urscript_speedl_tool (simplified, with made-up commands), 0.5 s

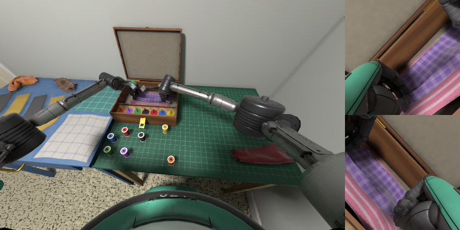R -59 492 511, -2 100 6, -18 -6 98, 0, tips 15 35 124, 21 48 125, 4 48 125, -13 49 122, -28 51 110. L -226 493 534, 2 100 5, -31 5 -95, 1, tips 15 -41 122, 21 -56 124, 4 -57 124, -12 -55 122, -28 -57 110. Base. Head 0 48. Camera 549, 0 79 61, 100 0 0

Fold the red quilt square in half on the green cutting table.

right: speedl(in_tool([0.001, -0.005, -0.003, 0.00, 0.00, 0.00]), a=5)
right: rq_move(192)
right: set_thumb([-0.001, -0.017, 0.004])
right: set_index([0.000, 0.028, 0.000])
right: set_middle([0.001, 0.024, -0.001])
right: set_ring([0.001, 0.024, 0.000])
right: set_little([0.003, 0.025, -0.002])
left: speedl(in_tool([0.001, 0.004, -0.002, 0.00, 0.00, 0.00]), a=5)
left: rq_move(186)
left: set_thumb([0.000, 0.020, 0.003])
left: set_index([-0.001, -0.015, 0.002])
left: set_middle([0.000, -0.013, 0.002])
left: set_ring([0.001, -0.016, 0.000])
left: set_little([0.001, -0.017, 0.000])
set_base([0.000, 0.000, 0.000])
set_head([0.00, 0.00])
